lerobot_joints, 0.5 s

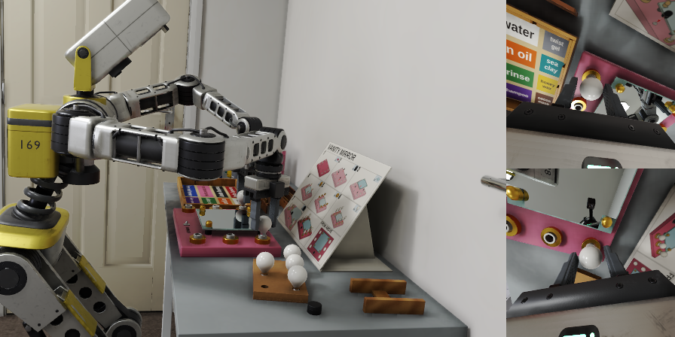R joints 87 36 -86 90 -92 92 -67, 488 -164 76, 0 0 -100, 87 50 0, 48. L joints 110 22 -119 87 -69 71 67, 484 101 77, -1 0 -100, 18 -98 0, 48. Torso joints 311. Base. Camera 205 -1303 430, 21 96 -18, 98 -19 8
{"right_j1.pos": 87.5, "right_j2.pos": 36.4, "right_j3.pos": -86.3, "right_j4.pos": 89.9, "right_j5.pos": -92.0, "right_j6.pos": 92.4, "right_j7.pos": -66.6, "right_grip.pos": 43, "left_j1.pos": 110.1, "left_j2.pos": 22.3, "left_j3.pos": -119.0, "left_j4.pos": 87.1, "left_j5.pos": -69.0, "left_j6.pos": 71.2, "left_j7.pos": 66.8, "left_grip.pos": 43, "t1.pos": 310.5, "forward.pos": 0.0, "left.pos": 0.0, "turn_left.pos": 0.0}

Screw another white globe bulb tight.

{"right_j1.pos": 88.5, "right_j2.pos": 36.5, "right_j3.pos": -87.7, "right_j4.pos": 90.1, "right_j5.pos": -91.3, "right_j6.pos": 91.5, "right_j7.pos": -130.0, "right_grip.pos": 43, "left_j1.pos": 114.4, "left_j2.pos": 19.7, "left_j3.pos": -125.5, "left_j4.pos": 86.9, "left_j5.pos": -63.2, "left_j6.pos": 67.0, "left_j7.pos": 128.2, "left_grip.pos": 43, "t1.pos": 310.2, "forward.pos": 0.2, "left.pos": 0.0, "turn_left.pos": 0.0}
